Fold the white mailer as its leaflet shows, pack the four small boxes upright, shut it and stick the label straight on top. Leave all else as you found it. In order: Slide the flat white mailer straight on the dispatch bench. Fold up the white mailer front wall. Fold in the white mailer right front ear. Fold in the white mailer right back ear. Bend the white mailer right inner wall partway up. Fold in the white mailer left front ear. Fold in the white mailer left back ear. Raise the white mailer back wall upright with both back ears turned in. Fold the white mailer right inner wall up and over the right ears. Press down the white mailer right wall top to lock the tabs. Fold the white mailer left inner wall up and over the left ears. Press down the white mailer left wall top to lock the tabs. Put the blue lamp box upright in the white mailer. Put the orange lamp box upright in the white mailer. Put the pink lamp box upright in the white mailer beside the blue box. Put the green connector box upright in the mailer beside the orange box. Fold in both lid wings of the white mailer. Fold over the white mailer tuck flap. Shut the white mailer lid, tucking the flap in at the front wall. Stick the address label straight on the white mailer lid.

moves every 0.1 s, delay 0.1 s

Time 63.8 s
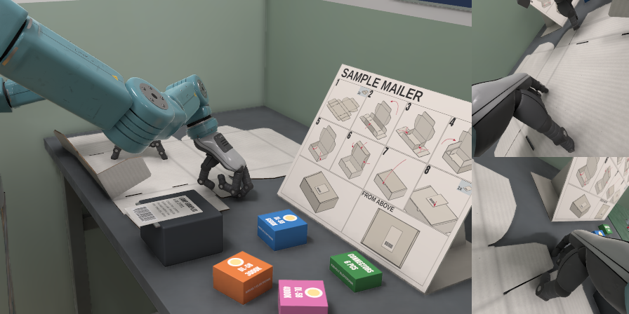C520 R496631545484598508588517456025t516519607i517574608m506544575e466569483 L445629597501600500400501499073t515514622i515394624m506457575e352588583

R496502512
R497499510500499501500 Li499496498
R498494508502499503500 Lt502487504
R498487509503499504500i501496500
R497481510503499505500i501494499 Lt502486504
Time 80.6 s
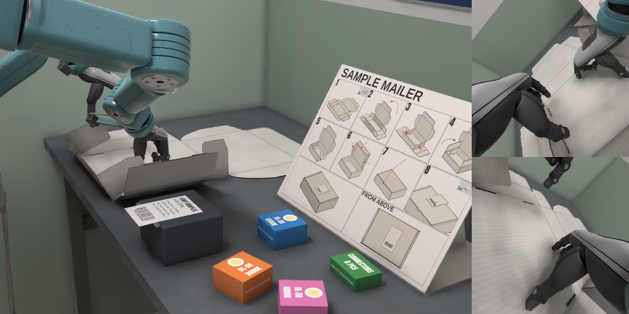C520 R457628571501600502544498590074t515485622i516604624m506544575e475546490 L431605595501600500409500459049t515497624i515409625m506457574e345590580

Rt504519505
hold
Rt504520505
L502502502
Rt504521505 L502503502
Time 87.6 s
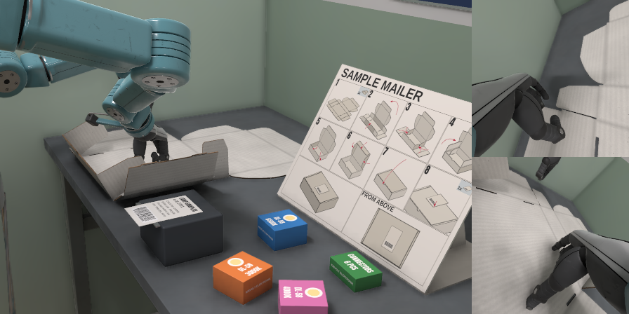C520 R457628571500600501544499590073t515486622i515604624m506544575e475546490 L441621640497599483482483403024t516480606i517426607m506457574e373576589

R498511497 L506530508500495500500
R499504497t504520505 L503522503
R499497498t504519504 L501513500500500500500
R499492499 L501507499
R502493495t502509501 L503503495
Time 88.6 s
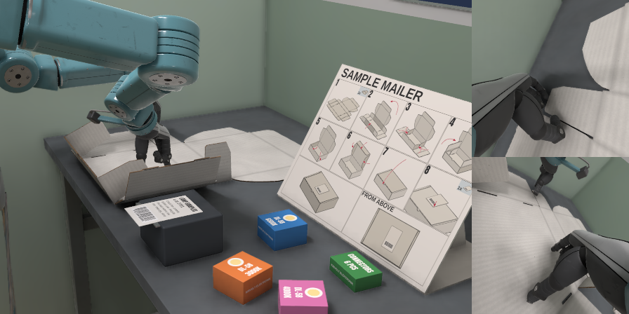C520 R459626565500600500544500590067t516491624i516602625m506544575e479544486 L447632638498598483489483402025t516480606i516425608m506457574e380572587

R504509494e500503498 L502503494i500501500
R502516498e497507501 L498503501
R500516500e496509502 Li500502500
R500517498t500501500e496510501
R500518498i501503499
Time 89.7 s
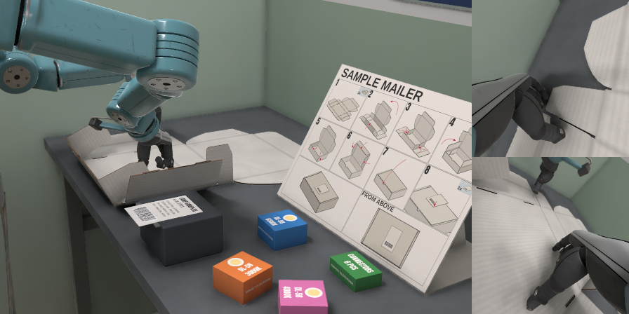C520 R460628564500600501544499590073t514486622i514604624m506544575e479545484 L447632636498598483489482402024t516480606i517426607m506457574e381573586

Rt503506502 Li500499501
Rt503506502
Rt503507502
Ri503504499
Rt504508502
Ri503503499
Rt504509503i503502499
Ri503500500
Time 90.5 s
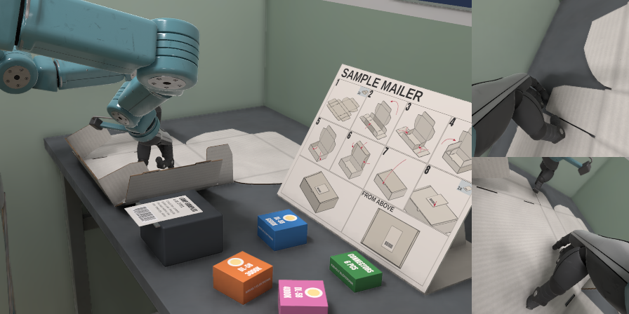C520 R460628563500600500544500590074t515486622i515607623m506544575e479545484 L447632636498598483489483402024t516480606i517426608m506457574e381573586

Rt504509502i503498501 Li499498501
Rt504509502i503496502
Rt504508502i503494503
Rt503507501i502492503
Rt503506501i502490503 L504503497
Ri502489503 L507502492500502500500
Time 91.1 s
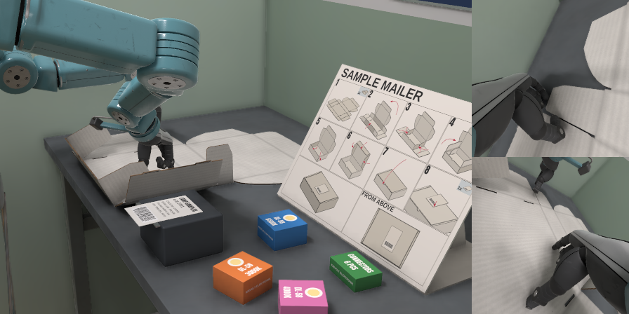C520 R460628564500600501544499590074t515486622i516606623m506544575e479545484 L447632636498598483489483402024t516480606i516426608m506457574e381573586

Ri502488503 L507499492499502500500
Ri502487504 L507494494497501500500
Ri502486504 L507488495495501500500i500504499
Ri502485504 L508481494494501500500i501507498
Rt504508502 L509477490493501501500i501510497
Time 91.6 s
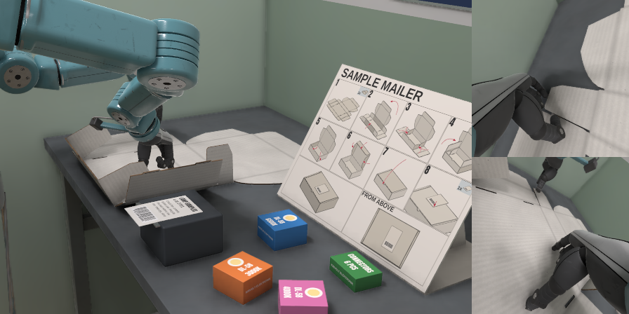C520 R461628564500600501544499590075t515484621i515604624m506544575e479545484 L448628633498598479489479403028t516480606i515418609m506457574e381573586

L511474486493502501500i502512497
L514474480494502500500i502513497
L516477474495502500500i502514497
L519486467497504500500i502514497
L518498464499506500500i501511499
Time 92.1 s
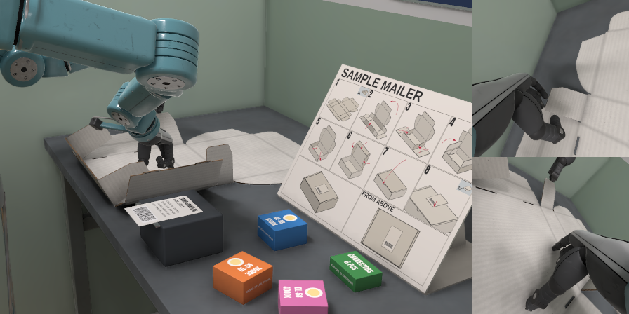C520 R461628564501600501544498590075t515484621i515604624m506544575e479545484 L453612626498596473489473404024t516480606i517426604m506457574e385569586

L513507469500509501500i500505502
Rt503508502i502486503 L509510476500511501500i499500504
L509502483501512500500i499497503
L508503483501511500500i499496503
L509505483501512500500i499495503
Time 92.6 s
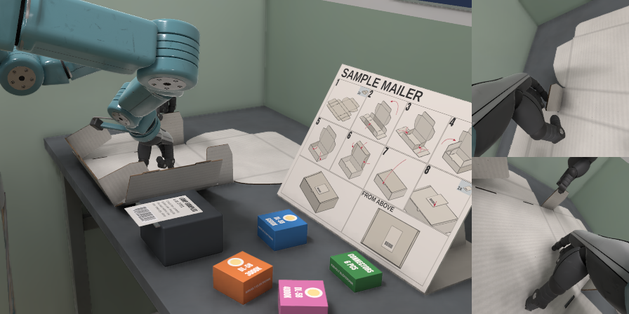C520 R461628564500600502544498590075t515484621i516604624m506544575e479545484 L458613613493597476472475407021t516480606i517432606m506457574e386572580

L509508483500512500500i499496502
L509510484500512500500i499496501
L508510484500512500500
Rt502508502 L507513486500512500500i500498500
L507516489499511500500
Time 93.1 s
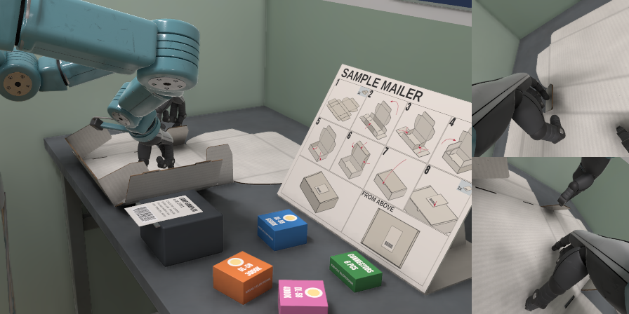C520 R461628564500600502544498590075t515484621i516604624m506544575e479545484 L462617604488597479453476415024t516480606i516426609m506457574e386574577

L506517491499511500500i500499499
L505517491500511500500e497502500
L504521492500510500500i500500499e497503500
L504524494500508500500
L503518497499505500500
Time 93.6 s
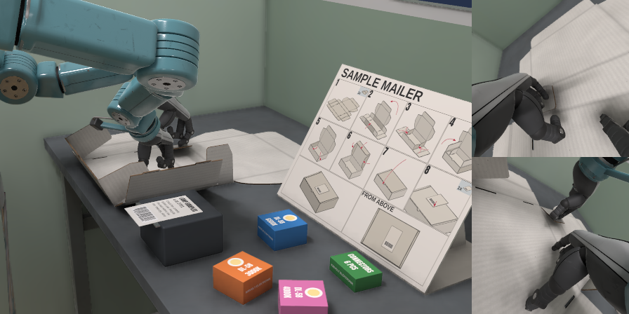C520 R461628564500600502544498590075t515484621i516604624m506544575e479545484 L464626598484597482437476426025t516480606i516425608m506457574e385576576

Li500501500
hold
Ri501486503
hold
Li500499502
hold
Rt502508502
L500505499
hold
Li499498502
hold
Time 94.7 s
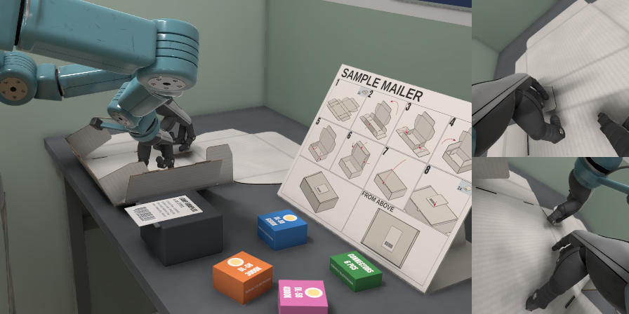C520 R460628564500600502544499590075t515484621i515604624m506544575e479545484 L465628598485597482435477428024t516480606i516426607m506457574e385576575

Ri502486504
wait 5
Li499498502
Ri503487503
hold
Li499497501
L499500501499498501500t501497500i501504500
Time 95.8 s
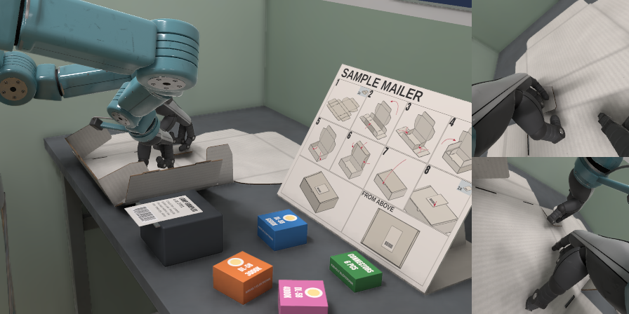C520 R461628564500600501544499590075t515484621i515604624m506544575e479545484 L465628598485597482435477428024t516480606i516426608m506457574e385576575

Ri502486503 L497485506499491501500t501496500i501505500
L496473513499486501500
L496476515500487501500t500496500i500505500
L496485513500489501500i500505500
L496489513500490501500i500505500
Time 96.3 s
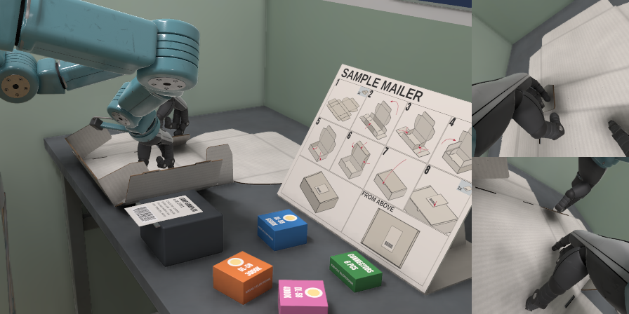C520 R461628564500600502544498590075t515484621i516604624m506544575e479545484 L463619602488597479448476418016t517475606i517432608m506457574e385575577

Rt502508501 L496491514500489500500t501498500i501505500
L498495516500487500500t501497500i501505500
L500499517501486500500t501496500i501505500
L501500517502486500500t500496500i500505500
Rt502509502 L500501518502486500500t500499500i500505500
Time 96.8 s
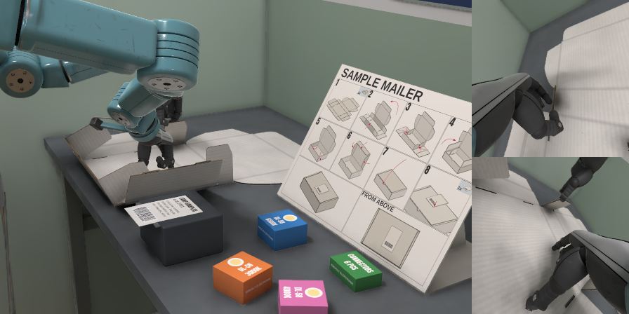C520 R461628564500600501544499590075t515484621i516605624m506544575e479545484 L461615609493597478468477408009t517472607i518440608m506457574e387573578

L500502519501485500500t500500499i500505500
L503504519501485500500t501494498i501504498m500500499e507487508
Rt502510503 L505505516502487500500t501488495i502508495m500500497e508485508
L505505514503487500500t502483493i503511492m500500497e510485505
L507505512502488500500m500500497e512484503
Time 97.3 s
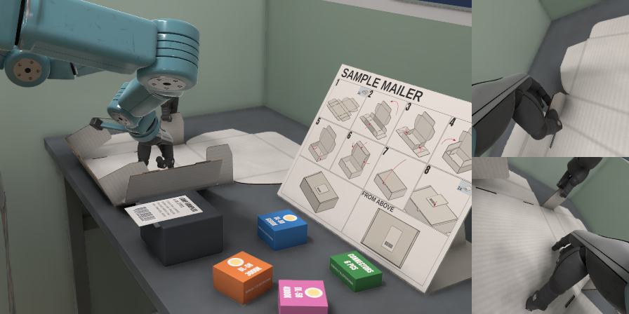C520 R461628564500600502544498590075t515484621i515604624m506544575e479545484 L461615618498598480493480402002t518468606i519446606m506457572e390567581

Rt502511503 L509506511502488498500t502485494i502511495m500500497e511485503
L507505507502487495500t502486494i502511495m500500497e503493504
L505505503501487493500m500500497e497501503
Rt499509502 L504506501501488493500i502511494m500500497
L505506500501488492500
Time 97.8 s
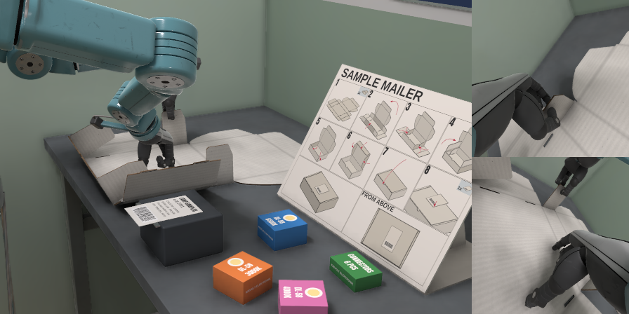C520 R461628564500600500545500590073t517487622i515605623m506544575e479545485 L462615622510598485516484403000t517465605i520448606m506457567e392564583

Rt499508501 L505506500501488492500m500500497
Rt498507501 L506506500501488492500
L506506499501488492500
Rt498506501 L504505499501490493500m500499498
L500503498500494497500
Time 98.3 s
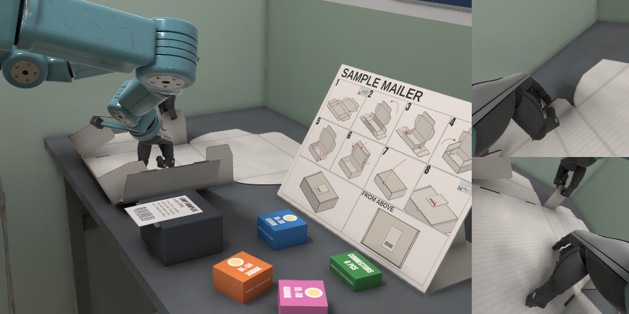C520 R460628564500600500545500589073t517487622i515606623m506544575e479545485 L463615621527596493536483408000t516464604i520449606m506455564e389568581

Rt498506501 L496500496
L489498493t503486494i502513492
R499518494i503485504 L483497490
Rt497506501 L479498489
L476500487
